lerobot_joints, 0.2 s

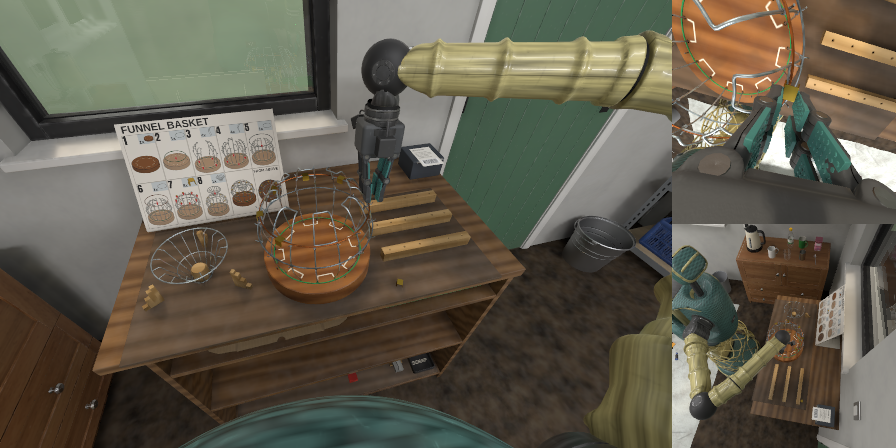R joints 121 49 71 117 -62 -86 60, 605 -167 1081, -13 6 -99, 5 -100 -7, 14. Torso joints 607. Base. Head -9 44. Camera 132 -14 1459, 71 -11 -70, -16 -99 0
{"j1.pos": 121.1, "j2.pos": 49.5, "j3.pos": 70.9, "j4.pos": 117.0, "j5.pos": -62.0, "j6.pos": -86.0, "j7.pos": 59.9, "grip.pos": 13, "t1.pos": 607.0, "forward.pos": 0.0, "left.pos": 0.0, "turn_left.pos": 0.0, "pan.pos": -9.1, "tilt.pos": 44.3}

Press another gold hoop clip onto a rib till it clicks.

{"j1.pos": 120.1, "j2.pos": 49.8, "j3.pos": 70.3, "j4.pos": 117.6, "j5.pos": -62.5, "j6.pos": -83.8, "j7.pos": 59.7, "grip.pos": 0, "t1.pos": 607.1, "forward.pos": -0.1, "left.pos": 0.0, "turn_left.pos": 0.0, "pan.pos": -9.1, "tilt.pos": 44.3}
